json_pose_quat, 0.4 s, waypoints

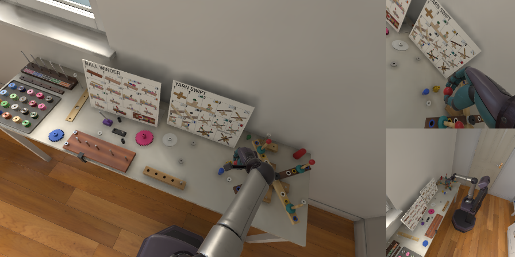R 508 -66 240, 0 0 -100, 96 29 0, 18, tips 15 30 124, 24 63 125, 6 62 125, -10 43 56, -22 41 51. Base. Camera 115 79 1058, 50 9 -86, 35 -93 10
{"arm": {"position": [0.508, -0.066, 0.240], "rotation": [0.001, -0.596, -0.803, -0.001], "gripper": 0.018, "thumb": [0.015, 0.030, 0.124], "index": [0.024, 0.063, 0.125], "middle": [0.006, 0.062, 0.125], "ring": [-0.010, 0.043, 0.056], "little": [-0.022, 0.041, 0.051]}, "base": [0.000, 0.000, 0.000]}

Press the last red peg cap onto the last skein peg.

{"arm": {"position": [0.485, -0.231, 0.272], "rotation": [0.001, -0.627, -0.779, 0.001], "gripper": 0.003, "thumb": [0.016, 0.042, 0.121], "index": [0.023, 0.056, 0.123], "middle": [0.005, 0.057, 0.123], "ring": [-0.010, 0.043, 0.055], "little": [-0.021, 0.041, 0.051]}}
